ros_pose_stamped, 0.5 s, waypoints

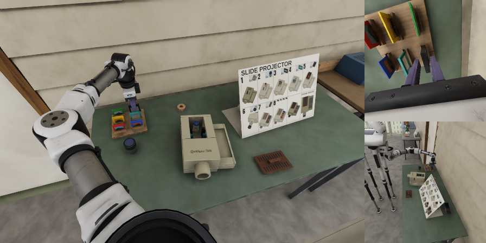R 893 15 69, 1 1 -100, 100 -3 1, 23. Base. Camera 245 -24 620, 64 -20 -74, -30 -95 0
pose: {position: {x: 0.8932, y: 0.0154, z: 0.0685}, orientation: {x: 0.718, y: 0.696, z: 0.005, w: 0.001}}
gripper: {position: 0.0235}
base: {forward: 0.0000, left: 0.0000, turn_left: 0.000}

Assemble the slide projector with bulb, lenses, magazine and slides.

pose: {position: {x: 0.8932, y: 0.0157, z: 0.0674}, orientation: {x: 0.715, y: 0.700, z: 0.006, w: 0.002}}
gripper: {position: 0.0035}
base: {forward: -0.0006, left: -0.0001, turn_left: 0.000}
